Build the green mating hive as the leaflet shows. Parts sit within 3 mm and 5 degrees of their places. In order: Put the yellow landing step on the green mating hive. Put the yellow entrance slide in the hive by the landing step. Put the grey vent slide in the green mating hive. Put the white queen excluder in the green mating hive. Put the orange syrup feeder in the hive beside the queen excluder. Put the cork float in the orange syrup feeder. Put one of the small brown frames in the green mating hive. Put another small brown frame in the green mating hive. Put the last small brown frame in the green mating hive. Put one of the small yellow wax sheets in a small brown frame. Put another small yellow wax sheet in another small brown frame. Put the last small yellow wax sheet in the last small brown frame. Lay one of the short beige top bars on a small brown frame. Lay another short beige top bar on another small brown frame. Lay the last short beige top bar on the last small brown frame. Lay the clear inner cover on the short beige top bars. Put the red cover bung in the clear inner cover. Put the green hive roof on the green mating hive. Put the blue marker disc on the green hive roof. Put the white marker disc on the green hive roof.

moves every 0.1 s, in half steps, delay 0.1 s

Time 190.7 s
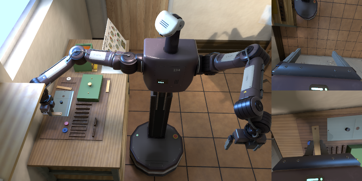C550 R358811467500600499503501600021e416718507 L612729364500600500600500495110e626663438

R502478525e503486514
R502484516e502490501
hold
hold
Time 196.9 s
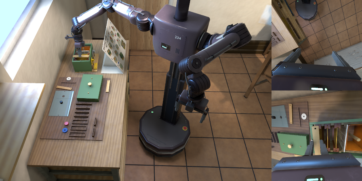C550 R386807601496597476495524597021e456701615 L558714398500600500585500447110e608648455

R504512500
R504524502
R502522502
R504512500
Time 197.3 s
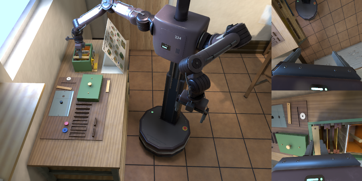C550 R386811601496597476495524597021e455702613 L558714398500600500585500447110e608648455

R506506500500498500500
R508504501500500498500
R506504502500500496500
R504504502500500494500
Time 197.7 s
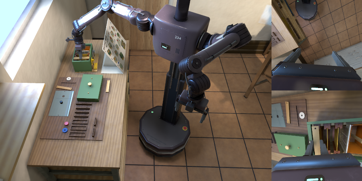C550 R386813601498597475495525597021e454703612 L558714398500600500585500447110e608648455

R502506500
R500508500502500498500
R500510500
R500512500500500500500
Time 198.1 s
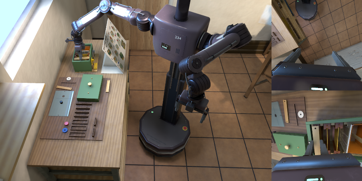C550 R386814601501597476496524597021e452704609 L559714398500600500585500447110e608648455

R500514500
hold
hold
R502496500
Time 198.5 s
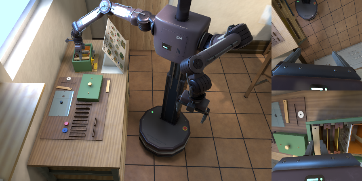C550 R386814601501597476496524597021e451704608 L559714397500600500585500447110e608648455

R502480500
R502466500500500504500
R504462500499500508500
R508470501499500508500
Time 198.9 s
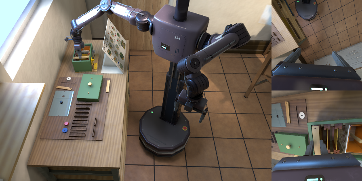C550 R385810601499597476496524597021e453703611 L557714398501600500585500447110e608648455

R506484500
R502494500498500502500
hold
hold
